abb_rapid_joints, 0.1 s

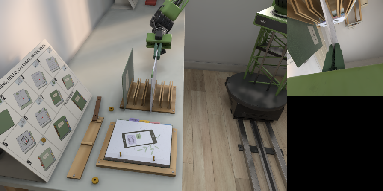R joints 13 58 83 -72 -57 38, 1143 -53 152, 71 65 -26, -67 74 0, 4. Torso joints 634. Base. Camera 1727 563 659, -49 -59 -64, -77 64 1
MoveAbsJ [13.0,57.7,83.2,-71.9,-56.7,38.5], vmax, fine, tool0;
g_MoveTo 3.6;
Set_torso [634.3];
Set_base [0.0,0.0,0.0];

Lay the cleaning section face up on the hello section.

MoveAbsJ [13.0,57.7,83.2,-71.8,-56.7,38.4], vmax, fine, tool0;
g_MoveTo 0.0;
Set_base [-0.1,-0.1,0.0];
